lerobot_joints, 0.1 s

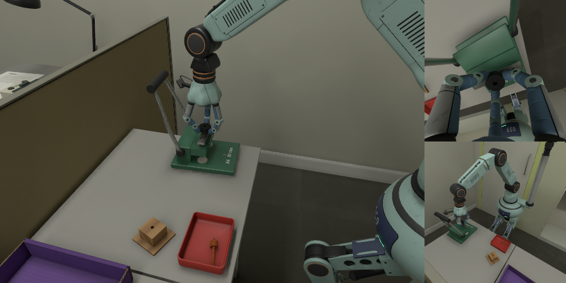R joints 12 31 85 3 53 130, 528 -118 112, 0 -1 -100, -81 -59 0, 28, tips 0 -22 145, 19 11 146, -19 11 146. Torso joints 162. Base. Camera 325 568 557, 21 -79 -57, -97 -26 0
{"j1.pos": 12.1, "j2.pos": 30.8, "j3.pos": 85.4, "j4.pos": 2.6, "j5.pos": 52.6, "j6.pos": 130.4, "grip.pos": 20, "thumb_x.pos": 0.0, "thumb_y.pos": -21.8, "thumb_z.pos": 144.8, "index_x.pos": 18.9, "index_y.pos": 11.3, "index_z.pos": 145.6, "middle_x.pos": -18.8, "middle_y.pos": 11.3, "middle_z.pos": 145.6, "t1.pos": 162.1, "forward.pos": 0.0, "left.pos": 0.0, "turn_left.pos": 0.0}

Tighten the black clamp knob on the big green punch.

{"j1.pos": 12.2, "j2.pos": 30.4, "j3.pos": 85.8, "j4.pos": 2.7, "j5.pos": 52.5, "j6.pos": 158.8, "grip.pos": 9, "thumb_x.pos": 0.0, "thumb_y.pos": 4.9, "thumb_z.pos": 129.5, "index_x.pos": -18.9, "index_y.pos": -7.5, "index_z.pos": 116.6, "middle_x.pos": 18.7, "middle_y.pos": -7.7, "middle_z.pos": 117.2, "t1.pos": 162.2, "forward.pos": -0.1, "left.pos": -0.1, "turn_left.pos": 0.0}
